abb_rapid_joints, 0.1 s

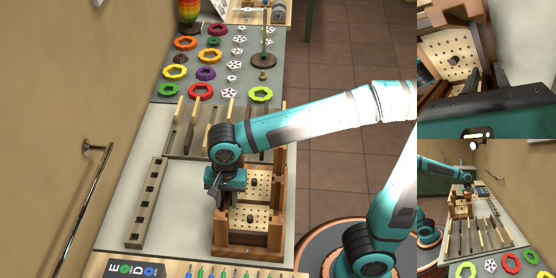R joints 15 -14 122 0 73 99, 478 -116 880, 0 -1 -100, 91 -41 0, 34. Camera 723 760 1928, -17 -73 -66, -96 27 -5
MoveAbsJ [15.3,-14.4,121.9,-0.4,72.5,98.8], vmax, fine, tool0;
g_MoveTo 33.8;

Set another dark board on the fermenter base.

MoveAbsJ [15.4,-14.5,120.8,0.1,74.0,98.4], vmax, fine, tool0;
